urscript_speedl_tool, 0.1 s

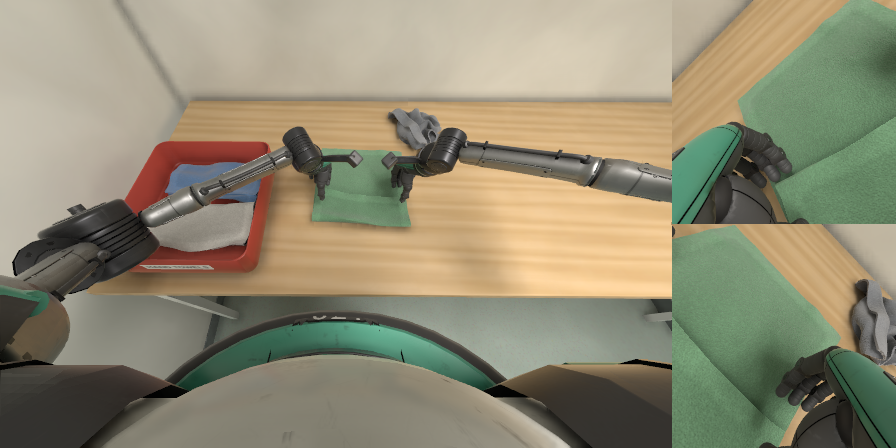R 180 508 396, 0 99 -16, -13 16 98, 45, tips 15 17 125, 21 76 125, 4 77 125, -12 77 121, -27 78 110. L -35 508 404, 1 99 -15, -13 -14 -98, 45, tips 15 -17 125, 21 -76 125, 4 -76 126, -13 -77 122, -27 -79 109. Base. Head 0 57. Camera 1355, 0 87 49, 100 0 0

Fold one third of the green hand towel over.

speedl(in_tool([0.000, -0.011, -0.019, -0.20, -0.03, 0.01]), a=5) # right
rq_move(137) # right
set_thumb([0.000, 0.000, 0.000]) # right
set_index([0.000, 0.000, 0.000]) # right
set_middle([0.000, 0.000, 0.000]) # right
set_ring([0.000, 0.000, 0.000]) # right
set_little([0.000, 0.000, 0.000]) # right
speedl(in_tool([0.001, 0.007, -0.018, 0.21, -0.03, 0.00]), a=5) # left
rq_move(136) # left
set_thumb([0.000, 0.000, 0.000]) # left
set_index([0.000, 0.000, 0.000]) # left
set_middle([0.000, 0.000, 0.000]) # left
set_ring([0.000, 0.000, 0.000]) # left
set_little([0.000, 0.000, 0.000]) # left
set_base([0.000, 0.000, 0.00])
set_head([0.00, 0.00])
